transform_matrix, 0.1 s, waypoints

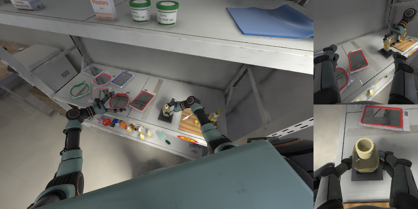R 559 -219 111, 38 58 -72, 84 -54 1, 47, tips 0 -32 145, 12 32 146, -12 32 146. L 599 121 281, 42 -87 -25, -91 -40 -14, 126, tips 0 75 145, 12 -74 147, -12 -74 147. Base. Camera 125 -19 833, 57 -15 -81, -25 -97 0
right matrix: 0.382 0.842 0.382 0.559 0.606 -0.540 0.584 -0.219 0.698 0.009 -0.716 0.111; gripper: 0.047; thumb: 0.000 -0.032 0.145; index: 0.012 0.032 0.146; middle: -0.012 0.032 0.146
left matrix: -0.020 -0.908 0.418 0.599 -0.284 -0.396 -0.873 0.121 0.959 -0.136 -0.250 0.281; gripper: 0.126; thumb: 0.000 0.075 0.145; index: 0.012 -0.074 0.147; middle: -0.012 -0.074 0.147
base: 0.000 0.000 0.000

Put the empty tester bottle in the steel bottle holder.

right matrix: 0.390 0.841 0.374 0.561 0.630 -0.540 0.558 -0.216 0.672 0.018 -0.740 0.102; gripper: 0.032; thumb: 0.000 -0.017 0.141; index: 0.012 0.020 0.144; middle: -0.012 0.020 0.144
left matrix: -0.021 -0.908 0.418 0.599 -0.283 -0.396 -0.873 0.121 0.959 -0.137 -0.249 0.282
base: 0.000 0.000 0.001
